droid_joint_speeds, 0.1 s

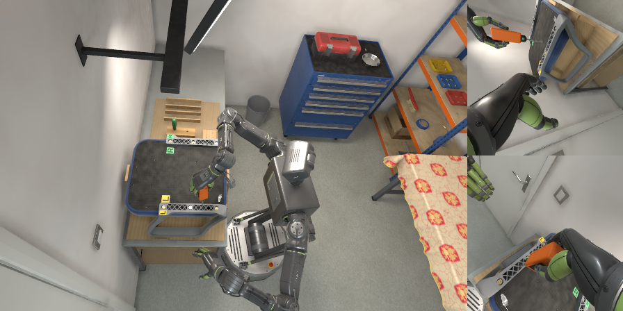R joints 121 21 -82 95 90 -88 60, 456 3 1257, -3 -1 -100, 96 29 -3, 35, tips 18 22 124, 18 72 125, 3 72 125, -13 67 122, -27 68 109. L joints 67 69 -36 102 106 -78 -71, 489 305 1166, 58 0 -81, 2 100 1, 73, tips 15 -3 125, 21 -91 126, 4 -91 125, -13 -91 122, -27 -92 108. Torso joints 452. Base. Camera 567 560 2486, -19 -50 -84, -98 15 13

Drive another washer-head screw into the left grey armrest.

[0.06, -0.20, -0.23, -0.50, -0.10, -0.06, 0.15, 0.79, 0.000, 0.000, 0.000, 0.000, 0.000, 0.000, 0.000, 0.000, 0.000, 0.000, 0.000, 0.000, 0.000, 0.000, 0.000, 0.04, -0.02, 0.00, -0.01, 0.00, -0.03, 0.02, 0.24, 0.000, 0.000, 0.000, 0.000, 0.000, 0.000, 0.000, 0.000, 0.000, 0.000, 0.000, 0.000, 0.000, 0.000, 0.000, -0.011, 0.000, 0.000, 0.00]
